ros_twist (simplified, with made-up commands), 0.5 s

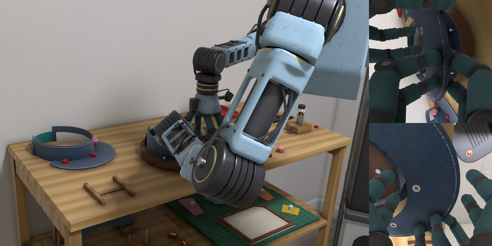R 325 -137 913, 0 0 -100, -82 58 0, 86, tips 19 -51 131, 19 51 131, -19 51 131, -19 -51 131. L 368 -94 913, 16 -87 -47, -8 47 -88, 0, tips 19 15 131, 19 4 120, -19 5 121, -19 15 133. Base. Camera 20 945 1365, 30 -89 -34, -94 -34 5

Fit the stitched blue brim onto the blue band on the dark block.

right_twist: {linear: {x: 0.000, y: 0.000, z: 0.053}, angular: {x: 0.00, y: 0.00, z: 0.00}}
right_gripper: {position: 0.086}
right_thumb: {thumb_x: 0.000, thumb_y: 0.000, thumb_z: 0.000}
right_index: {index_x: 0.000, index_y: 0.000, index_z: 0.000}
right_middle: {middle_x: 0.000, middle_y: 0.000, middle_z: 0.000}
right_ring: {ring_x: 0.000, ring_y: 0.000, ring_z: 0.000}
left_twist: {linear: {x: 0.000, y: 0.000, z: 0.000}, angular: {x: 0.00, y: 0.00, z: 0.00}}
left_gripper: {position: 0.000}
left_thumb: {thumb_x: -0.005, thumb_y: 0.015, thumb_z: 0.009}
left_index: {index_x: 0.000, index_y: 0.000, index_z: 0.000}
left_middle: {middle_x: 0.000, middle_y: -0.015, middle_z: 0.012}
left_ring: {ring_x: 0.000, ring_y: 0.007, ring_z: -0.002}
cmd_vel: {linear: {x: 0.000, y: 0.000}, angular: {z: 0.000}}
